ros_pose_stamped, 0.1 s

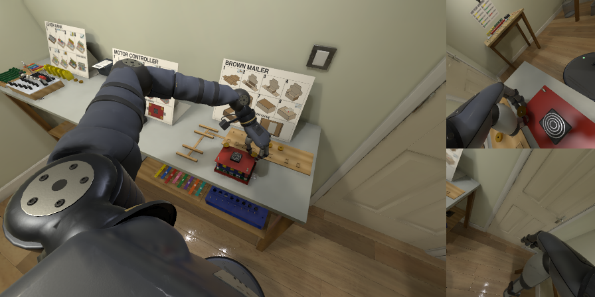R 357 -451 332, 0 0 -100, 100 0 0, 96, tips 15 -12 123, 21 106 124, 4 106 125, -13 107 122, -28 104 102. L 502 206 91, 0 3 -100, 1 100 3, 16, tips 15 -32 124, 24 -62 125, 6 -64 125, -10 -43 56, -22 -42 51. Base. Head 38 50. Camera 109 48 619, 50 40 -77, 62 -78 0
right_pose: {position: {x: 0.3569, y: -0.4515, z: 0.3316}, orientation: {x: -0.707, y: -0.707, z: 0.000, w: 0.000}}
right_gripper: {position: 0.0960}
right_thumb: {thumb_x: 0.0149, thumb_y: -0.0120, thumb_z: 0.1231}
right_index: {index_x: 0.0211, index_y: 0.1056, index_z: 0.1242}
right_middle: {middle_x: 0.0039, middle_y: 0.1062, middle_z: 0.1253}
right_ring: {ring_x: -0.0126, ring_y: 0.1067, ring_z: 0.1216}
right_little: {little_x: -0.0282, little_y: 0.1044, little_z: 0.1022}
left_pose: {position: {x: 0.5024, y: 0.2061, z: 0.0913}, orientation: {x: 0.005, y: 1.000, z: 0.016, w: 0.001}}
left_gripper: {position: 0.0159}
left_thumb: {thumb_x: 0.0155, thumb_y: -0.0324, thumb_z: 0.1237}
left_index: {index_x: 0.0243, index_y: -0.0624, index_z: 0.1250}
left_middle: {middle_x: 0.0060, middle_y: -0.0641, middle_z: 0.1246}
left_ring: {ring_x: -0.0100, ring_y: -0.0428, ring_z: 0.0559}
left_little: {little_x: -0.0218, little_y: -0.0416, little_z: 0.0510}
base: {forward: 0.0000, left: 0.0000, turn_left: 0.000}
head: {pan: 0.670, tilt: 0.880}

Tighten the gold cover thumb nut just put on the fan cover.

right_pose: {position: {x: 0.3575, y: -0.4518, z: 0.3310}, orientation: {x: -0.707, y: -0.707, z: 0.000, w: 0.000}}
left_pose: {position: {x: 0.5042, y: 0.2045, z: 0.0923}, orientation: {x: 0.235, y: 0.972, z: 0.016, w: 0.005}}
left_gripper: {position: 0.0012}
left_thumb: {thumb_x: 0.0165, thumb_y: -0.0627, thumb_z: 0.1102}
left_index: {index_x: 0.0211, index_y: -0.0475, index_z: 0.1190}
left_middle: {middle_x: 0.0056, middle_y: -0.0490, middle_z: 0.1176}
left_ring: {ring_x: -0.0101, ring_y: -0.0427, ring_z: 0.0556}
left_little: {little_x: -0.0214, little_y: -0.0415, little_z: 0.0512}
base: {forward: 0.0001, left: 0.0000, turn_left: 0.000}
head: {pan: 0.667, tilt: 0.880}
